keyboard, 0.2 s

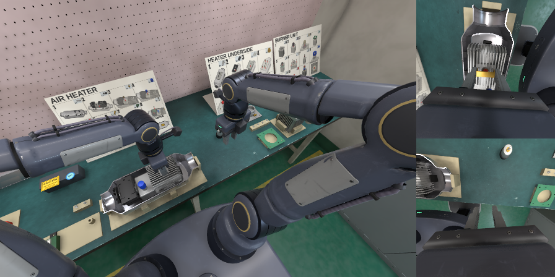R 80 480 358, 0 100 0, 78 0 62, 30. L -167 537 272, 0 100 0, 49 0 -87, 40. Base. Head -29 53. Camera 672, 0 80 60, 100 0 0

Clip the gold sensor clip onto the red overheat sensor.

L> z15
